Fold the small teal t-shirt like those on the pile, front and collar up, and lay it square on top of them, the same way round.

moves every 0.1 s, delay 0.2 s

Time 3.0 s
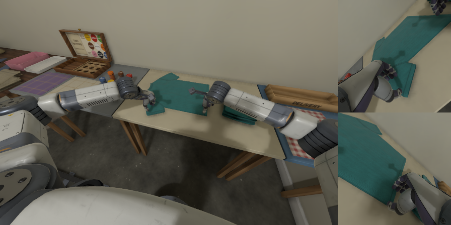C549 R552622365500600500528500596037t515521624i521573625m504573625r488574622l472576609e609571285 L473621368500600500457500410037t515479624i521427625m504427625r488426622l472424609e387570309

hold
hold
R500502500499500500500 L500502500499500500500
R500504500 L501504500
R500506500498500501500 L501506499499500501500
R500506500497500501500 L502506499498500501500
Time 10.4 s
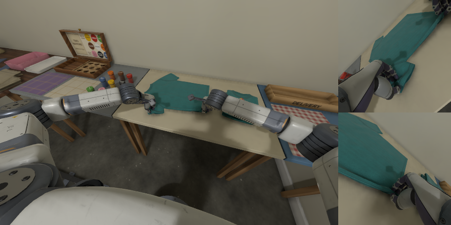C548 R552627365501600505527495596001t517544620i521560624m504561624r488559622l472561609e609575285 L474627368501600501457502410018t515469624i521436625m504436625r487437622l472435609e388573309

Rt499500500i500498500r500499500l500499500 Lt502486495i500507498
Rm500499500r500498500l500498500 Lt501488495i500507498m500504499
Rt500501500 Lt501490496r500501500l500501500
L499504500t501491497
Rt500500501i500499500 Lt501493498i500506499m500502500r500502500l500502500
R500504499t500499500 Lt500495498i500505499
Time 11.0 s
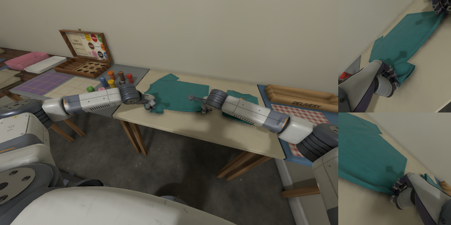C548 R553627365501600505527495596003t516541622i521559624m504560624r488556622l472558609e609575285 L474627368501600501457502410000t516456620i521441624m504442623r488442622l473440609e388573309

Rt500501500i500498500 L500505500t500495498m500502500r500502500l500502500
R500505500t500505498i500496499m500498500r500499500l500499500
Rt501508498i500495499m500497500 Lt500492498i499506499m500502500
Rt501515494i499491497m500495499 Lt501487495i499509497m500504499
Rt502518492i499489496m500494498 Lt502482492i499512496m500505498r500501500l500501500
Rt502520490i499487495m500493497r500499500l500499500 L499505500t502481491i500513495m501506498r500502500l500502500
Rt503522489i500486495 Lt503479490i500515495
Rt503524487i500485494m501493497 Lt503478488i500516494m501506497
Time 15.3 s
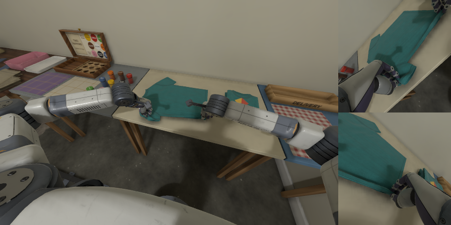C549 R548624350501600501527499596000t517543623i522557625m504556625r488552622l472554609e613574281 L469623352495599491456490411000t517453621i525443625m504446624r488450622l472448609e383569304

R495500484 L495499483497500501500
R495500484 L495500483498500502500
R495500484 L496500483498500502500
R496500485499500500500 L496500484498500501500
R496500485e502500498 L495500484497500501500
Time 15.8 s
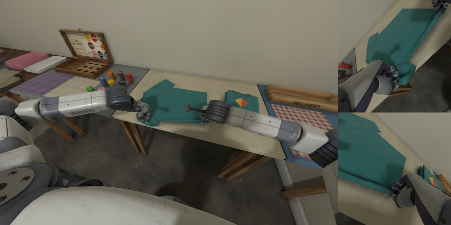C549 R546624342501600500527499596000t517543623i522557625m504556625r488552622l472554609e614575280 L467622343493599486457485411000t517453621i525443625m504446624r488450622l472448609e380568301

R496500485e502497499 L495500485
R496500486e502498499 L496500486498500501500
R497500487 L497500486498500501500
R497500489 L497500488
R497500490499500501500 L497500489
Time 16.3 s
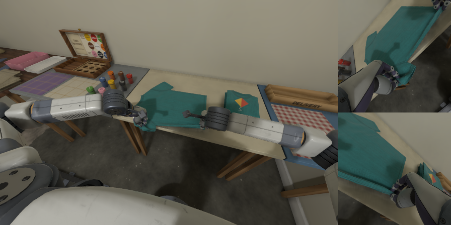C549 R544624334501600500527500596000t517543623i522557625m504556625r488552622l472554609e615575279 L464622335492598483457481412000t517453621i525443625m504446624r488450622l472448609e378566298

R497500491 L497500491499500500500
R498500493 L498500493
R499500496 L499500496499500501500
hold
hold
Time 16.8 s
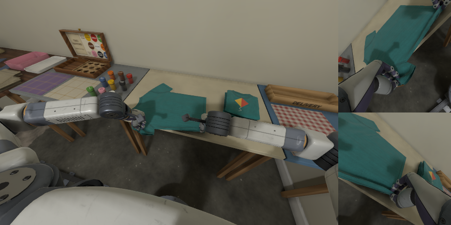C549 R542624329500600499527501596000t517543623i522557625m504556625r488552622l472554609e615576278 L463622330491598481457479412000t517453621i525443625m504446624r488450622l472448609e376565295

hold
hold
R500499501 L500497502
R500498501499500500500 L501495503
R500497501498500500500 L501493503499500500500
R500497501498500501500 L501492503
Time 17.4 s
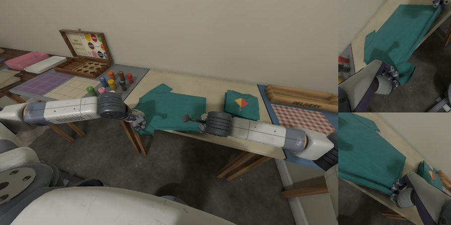C549 R542624329500600499527501596000t517543623i522557625m504556625r488552622l472554609e615576278 L463622330490598481457478412000t517453621i525443625m504446624r488450622l472448609e376565296

R500497501497500501500 L501490504499499500500
R501496502497500501500 L502489505
R501496502497500501500 L502490506
R501496502497500501500 L502489507499499500500
R501496502497500501500 L502489508
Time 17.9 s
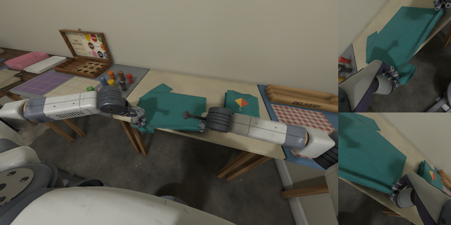C549 R542622330499600495527505596000t517543623i522557625m504556625r488552622l472554609e615575279 L463618332490597479458477412000t517453621i525443625m504446624r488450622l472448609e377565297

R501495503497500501500 L502489508499499501500
R501495504496500501500 L502489509e505496508
R501496504496500501500 L503489511499499501500
R501496504496500501500 L503489512
R501496504496500501500 L504490512498499500500
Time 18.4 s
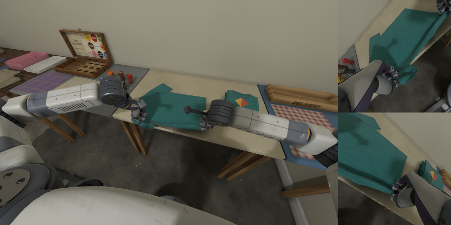C549 R543620331497599489527511596000t517543623i522557625m504556625r488552622l472554609e615573279 L464612336490597478460476412000t517453621i525443625m504446624r488450622l472448609e379564301

R501496505495500501500 L504490514497499501500
R502497506493500502500 L504491515496498502500
R502497507492500502500 L505491518495498502500
R502497508493500502500 L505491519495498502500
R502496508493499502500 L505491521495498502500
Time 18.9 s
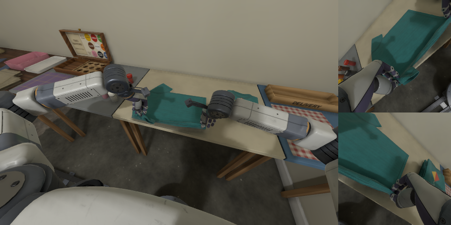C549 R543618333495598480527521594000t517543623i522557625m504556625r488552622l472554609e614572281 L466607342489596474462471412000t517453621i525443625m504446624r488450622l472448609e384564307

R502497508492499502500 L505492522495497502500
R502498509492499502500 L506494523495497502500
R502498510492500502500 L506496523495498503500
R502499509492500502500 L505499522494498503500
R503500509492500502500 L505501521494498502500
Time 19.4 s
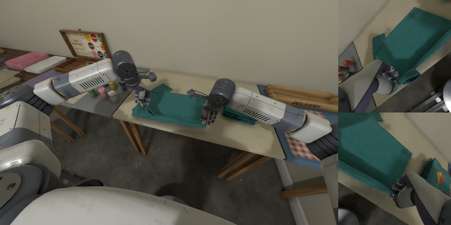C549 R544617336492594467524534591000t517543623i522557625m504556625r488552622l472554609e612571283 L469603353487593464467462414000t517453621i525443625m504446624r488450622l472448609e392564315

R503501509492499502500 L505503521494497502500e519498514
R502501509492499502500 L505505521494497502500e517498512
R502502509492499502500 L505507520494498502500
R502502509492500502500 L505508519495498502500
R502503508492500502500e492498506 L504509518495498502500
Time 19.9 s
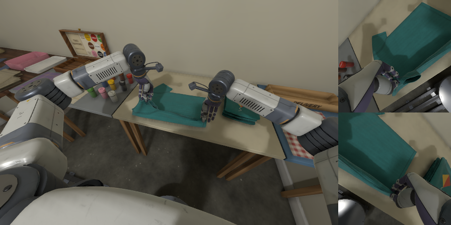C549 R545616340489588453522548585000t517543623i522557625m504556625r488552622l472554609e608570287 L471603363485587454472451417000t517453621i525443625m504446624r488450622l472448609e402563323

R502503507493500502500e491498507 L504510517494498502500
R501503506493499502500e491497507 L503510516494498502500
R501502506493500502500e491500506 L503509514495498502500
R501503505494500502500 L503509512496498501500
R501504505495500502500 L503510510496498501500
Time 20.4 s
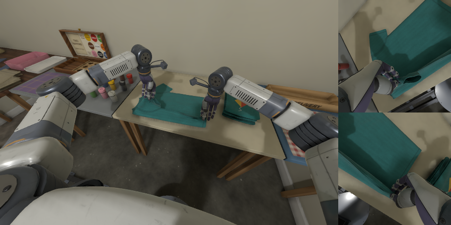C549 R546618344486580442520560577000t517543623i522557625m504556625r488552622l472554609e603570290 L474608372484581444477442422000t517453621i525443625m504446624r488450622l472448609e412564328

R501504504495500501500 L502511509496498501500
R501503504495500501500 L502511509497499501500
R501504504495500501500 L501511508497499501500
R501504504495500501500 L501510507497499501500
R501504503495500501500 L501510506497499501500
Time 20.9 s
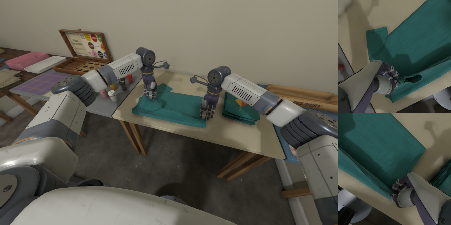C549 R547619346484573434518568571000t517543623i522557625m504556625r488552622l472554609e599570293 L475612377484577438480436426000t517453621i525443625m504446624r488450622l472448609e419566331

R501503502496500501500 L501510506497499501500
R500503502497500501500 L501510505497499501500
R500503502497500501500 L501508504498499501500
R500503502497500500500 L501507503498499501500
R500502501497500500500 L501507503
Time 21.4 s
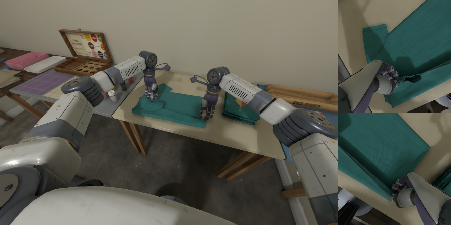C549 R547620347482567428516574565000t517543623i522557625m504556625r488552622l472554609e595571295 L475617380484573433483431429000t517453621i525443625m504446624r488450622l472448609e425567332

L500505502499500500500
hold
hold
hold
hold
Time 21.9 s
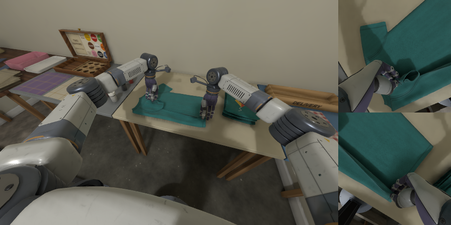C549 R547621347482565426516576563000t517543623i522557625m504556625r488552622l472554609e593571296 L476620381484571431484429431000t517453621i525443625m504446624r488450622l472448609e428568333

hold
R500501501t502525487i498484493 Lt502480489i495517493m501507497r500499500
Rt501512495i498491497m500496499r500503500l500503500 L500501500t500492496i495510496m500502499r500496500l500496500
Rt499497500i499498499m500501500r500506500l500506500 L500502500t499507502i496502499m500497501r500492500l499493500
Rt499490502i499503500m500505500r500508500l500508500 L500503501t499514503i497497500m500493501r500490500l500493500
Rt499489502i500504500m500505500r500507500l500507500 Lt499516503i498497500m500492501l500494500
R501500501t499488501i500507500m500506500r500506500l500506500 L501501501t499513502i499494500m500493500r500494500l500493500
Rt500494500i500504500m500503500 Lt500506501l501494500
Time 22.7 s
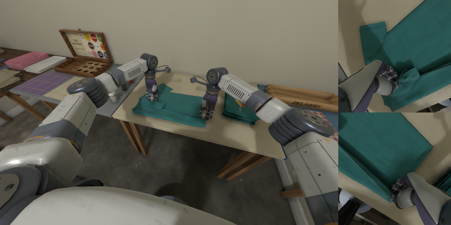C549 R547621348482565426516576563003t516539623i521558625m504558625r488557622l472559609e593571296 L476621381484571431484430431001t516459623i522442625m504443625r488442621l472442609e428569333

Rt500496500i500504500m500504500r500504500l501505500 L500501501t500503500i500496500m500497500r500496500l501494500
R500500501t500499500r500503500 L500501502
Rt500497500i500503500m500504500r500504500l500504500 Lt500503500i500496500m500496500r500496500l500496500
R500500502r500503500 L501500502m500497500
Rt500497500i500503500m500503500r500503500l500503500 Lt500504500i500497500m500497500r500497500l500497500
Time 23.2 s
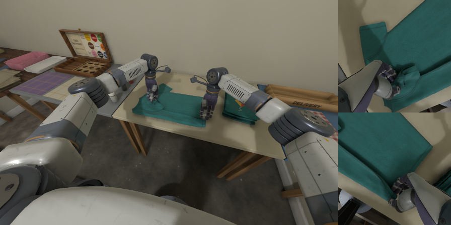C549 R547621348482565426516576563021t515528624i521565625m504565625r488565622l473567609e593571296 L476621382484571431484430431021t515471624i521435625m504435625r488435621l473433609e429569333

R500500502r500502500 L501500502r500498500
R501500503501500500500t500498500i500502500m500502500r500502500l500502500 L500500503i500498500m500498500r500498500l500498500
R501499504 L501499505t500501500
R502499506501500500500t500498500i500502500m500502500r500502500l500502500 L501498506501500500500t500502500i500498500m500498500r500498500l500498500
R502498507502500500500 L502498508
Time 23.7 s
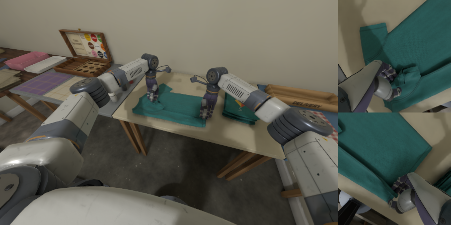C549 R547621349482565426516576563028t515525624i521569625m504569625r488569622l473571609e592571296 L476621383484571431484429431029t515475624i521431625m504431625r487431622l473429609e430569333

R502498509t500498500i500502500r500502500l500502500 L502498509501500500500t500502500i500498500m500498500r500498500l500498500
R503497510502500499500m500501500 L502498510501500500500i500499500
R503498510t500498500i500501500m500501500r500502500l500502500 L503497511t500501500i500499500r500499500l500498500
R503497510m500501500r500501500l500501500 L502497512501500499500t500501500i500499500m500499500r500499500l500499500
R502497511502500500500i500501500m500501500l500501500 L503496512502500499500l500499500
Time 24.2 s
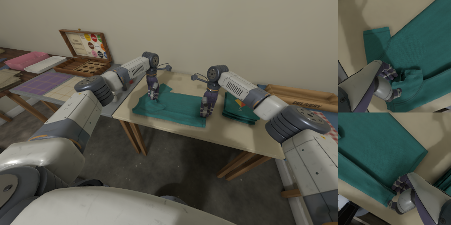C549 R548621353482567428516574565033t515523624i521571625m504571625r488572622l472574609e590570297 L477620387484572432484430430034t515477624i521429625m504429625r487428622l473426609e434567334

R502496511504500499500 L502496511503500499500
R502495510505500499500 L503495510504500500500
R502494509505500499500 L503494510505500499500
R502493509506500499500t500499500m500501500r500501500 L503493511506500499500t500501500i500499500m500499500r500499500
R502492510506500498500 L502492512506500499500
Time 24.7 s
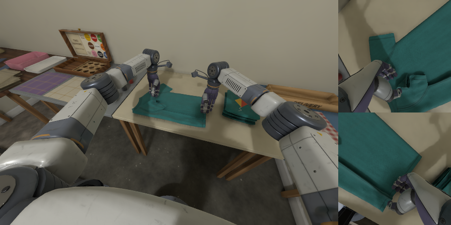C549 R550619358483570431517571568035t515522624i521572625m504572625r488573622l472575609e587568299 L479618393485574435483433428035t515478624i521428625m504428625r487427622l473425609e440565335

R502491510506500498500 L502490512506500499500
R503490510506500498500 L503489512506500498500
R503490510506500499500i500501500l500501500 L503489512505500499500l500499500
R502489511506500499500 L504489512505500499500
R502490510506500499500 L504489512505500499500
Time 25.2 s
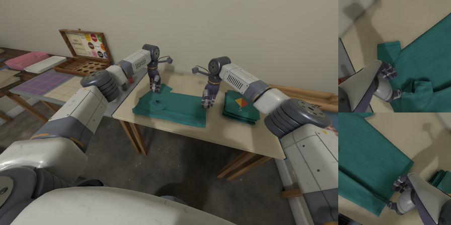C549 R551615364485577439519563575037t514521624i521572625m504573625r488574622l472575609e588565299 L480614399487581443482441421037t514479624i521427625m504427625r487426622l473425609e441563336

R501493507 L502493508504500499500
hold
hold
hold
hold
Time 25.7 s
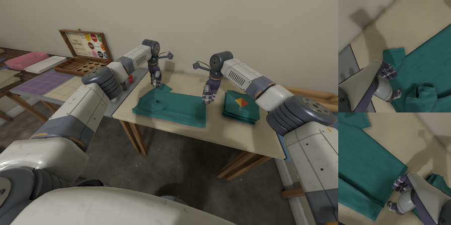C549 R552611368486582445520557580037t514521624i521573625m504573625r488574622l472576609e588563299 L481610404488585449481447417037t514479624i521427625m504427625r487426622l473424609e443560336

L500500495500499500500e491499499
L500500490e482500497
L500499487501498500500
L500499486501498500500
L500499484501498499500
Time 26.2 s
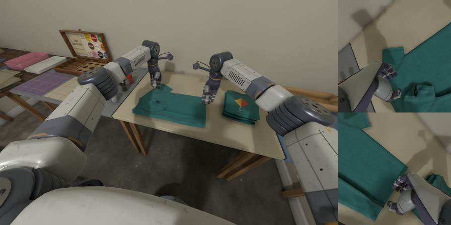C549 R552612368486582444520557580037t514521624i521573625m504573625r488574622l472576609e588563299 L481610401489585449482448417037t514479624i521427625m504427625r487426622l473424609e440561336

L500500483501498499500
L500499482502497500500
L501499482502497500500
L501500481502497499500
L500500481501497499500
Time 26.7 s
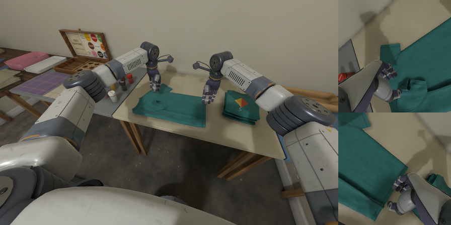C549 R552611368486582444520557580037t514521624i521573625m504573625r488574622l472576609e588563299 L481610393491587451485450414037t514479624i521427625m504427625r487426622l473424609e428563334

L500499481501497500500
L500499480502497500500
L500500480502497500500
L500501480502497499500
L500502480501497499500e486501494
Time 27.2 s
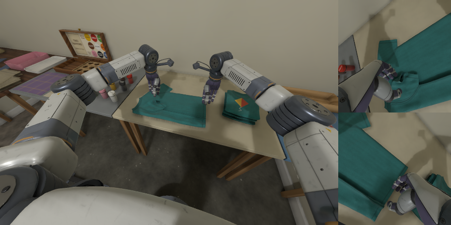C549 R552611368486582444520557580037t514521624i521573625m504573625r488574622l472576609e588563299 L482610383494589454489454412037t514479624i521427625m504427625r487426622l473424609e419564331

L499505479501497500500e486499494
L500508478501496500500
L500510478501496500500
L499511482501496500500
L499512486501497500500
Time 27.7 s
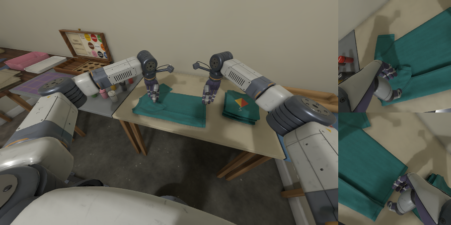C549 R552611368486582444520557580037t514521624i521573625m504573625r488574622l472576609e588563299 L482612372498590456495456410037t514479624i521427625m504427625r487426622l473424609e411565328

L499511494501498500500
L499509501
L499508508500499500500
L498507513
L497506517
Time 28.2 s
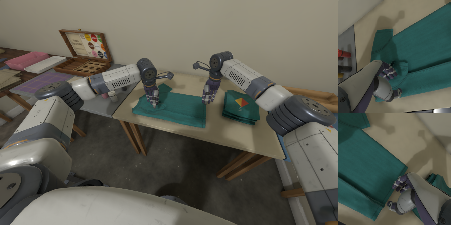C549 R552611368486582444520557580037t514521624i521573625m504573625r488574622l472576609e588563299 L481617369499591458498458409037t514479624i521427625m504427625r487426622l473424609e408568325

L496505519
L497505518
L497504516
L497502515
L497501516
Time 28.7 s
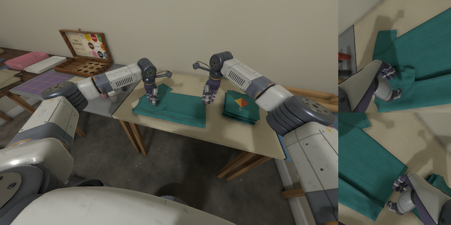C549 R552611368486582444520557580037t514521624i521573625m504573625r488574622l472576609e588563299 L480620377499590457499457410037t514479624i521427625m504427625r487426622l473424609e411569327

L497501516
L497502515
L497502515
L498501515
L499501515
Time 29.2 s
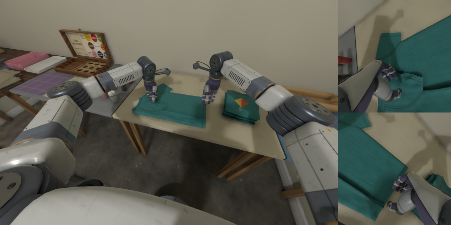C549 R552611368486582444520557580037t514521624i521573625m504573625r488574622l472576609e588563299 L478621385499590457499457410037t514479624i521427625m504427625r487426622l473424609e414569328

L499500515
L499500516501500500500
L500499515502501500500
L500498515503501500500
L500496515503501500500
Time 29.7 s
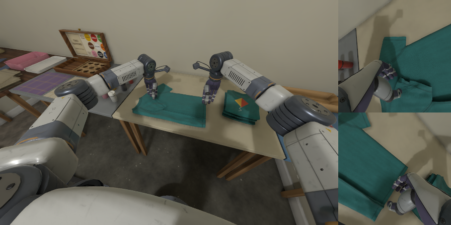C549 R552611368486582444520557580037t514521624i521573625m504573625r488574622l472576609e588563299 L478621393500591458498458409037t514479624i521427625m504427625r487426622l473424609e419569330

L501495515503501500500
L502495514503501500500
L503494513504501500500e506493503
L503493513506501500500
L503492512507501500500
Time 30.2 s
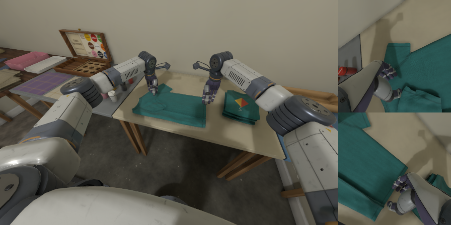C549 R552611368486582444520557580037t514521624i521573625m504573625r488574622l472576609e588563299 L478620400499593462496462407037t514479624i521427625m504427625r487426622l473424609e424568332

L503492511506501500500
L504491510505501499500
L503491511505501499500
L503492510505501500500
L503492509505501500500
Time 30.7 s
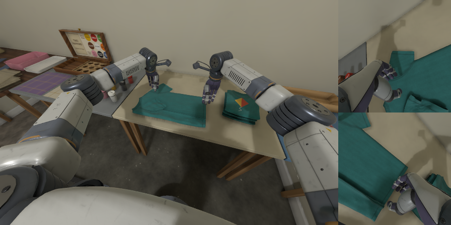C549 R552611368486582444520557580037t514521624i521573625m504573625r488574622l472576609e588563299 L480615407499596472495472404037t514479624i521427625m504427625r487426622l473424609e425565333

L503492507504501500500
L502493507503500500500
L501495504502500500500
L500498502
hold
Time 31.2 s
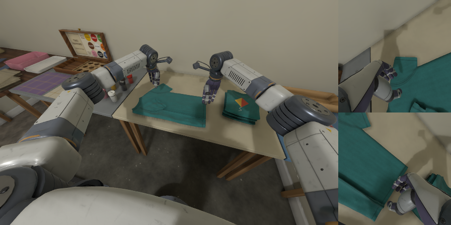C549 R552611368486582444520557580037t514521624i521573625m504573625r488574622l472576609e588563299 L481611411499598479493479403037t514479624i521427625m504427625r487426622l473424609e427564333

hold
hold
R501500502502500499500e501496501 L502500502501500500500
R502500505503500499500 L503500505
R502499508505500499500 L503501508502499500500
R502500509506500499500 L503501509503499500500
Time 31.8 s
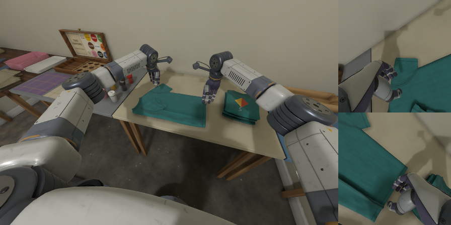C549 R552611368487583446520556580037t514521624i521573625m504573625r488574622l472576609e588563299 L482611412499598480493480402037t514479624i521427625m504427625r487426622l473424609e427564333

R502500510506500498500 L504501510503499500500
R503500511507500498500 L505501511503499500500i500501500m500501500r500501500l500501500
R503500512508500498500 L505501512503499500500
R503501513509500498500t501501500r500499500l500499500 L505501512504499500500t501498500
R503502513509500498500t501500500i500499500m500499500 L505502512504499500500t501500500
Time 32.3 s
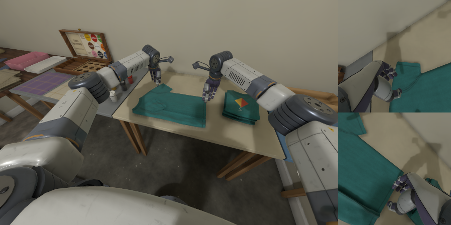C549 R553611374489589455521546586037t514521624i521573625m504573625r488574622l472576609e588562299 L484612417499599484495484401037t514479624i521427625m504427625r487427622l472425609e431564334

R503502513509500498500t500501500m500499500 L505503512505499499500t500499500l500501500
R503502513510500498500t500505500i500497500 L505504512505499499500
R503502513510500498500t500500501i500499500 L505503512505498500500t500499500r500501500
R503502513510500497500t500499500 L505504511504498500500i500501500m500501500
R504503514510500497500 L505504510504499500500
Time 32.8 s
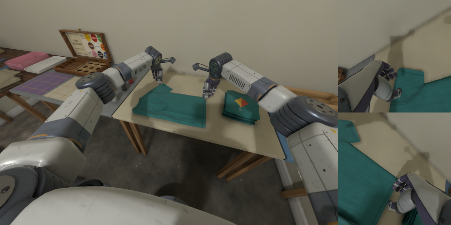C549 R555613381493595470523531592033t515524624i521571625m504572625r488573622l472575609e590563298 L486613423500600492497492400035t515478624i521428625m504428625r487427622l472426609e436565335

R503503513510500498500 L504506509504499500500
R503504512510500498500 L504507509504499500500
R503506511510500498500e505502498 L503509508503499500500
R502509510509500498500 L504511507502500500500
R501511509508500498500 L503511506502500500500
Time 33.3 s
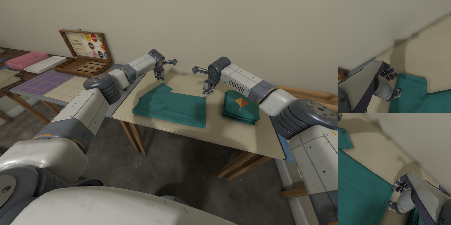C549 R557614388497599487524513596035t515522624i521572625m504572625r488573622l472575609e592564297 L488616429500600498499498400034t515477624i521429625m504429625r487428622l472426609e441566335

R502513508508500498500 L502511505503499500500
R502514508507500498500 L502510504
R502513507506500499500 L503510503502500500500
R501511505505500499500 L502508503
R502509504504500499500 L501507503501499500500
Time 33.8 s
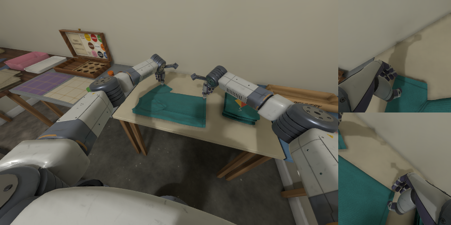C549 R558620393501600500524499597035t515522624i521572625m504572625r488573622l472575609e593567296 L490621431500600502500502400034t515477624i521429625m504429625r487428622l472426609e445569335

R501505502 L501504502
R500502501501500500500
hold
hold
hold
R500502499 L499502499
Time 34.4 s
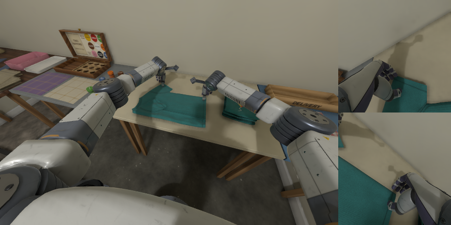C549 R558623395501600505524495597035t515522624i521572625m504572625r488573622l472575609e593570296 L490624432500600503500503400034t515477624i521429625m504429625r487428622l472426609e447570335

R500504499 L499503498
R500506499 L499505498
R500505500 L500505498
R500503500
hold
hold
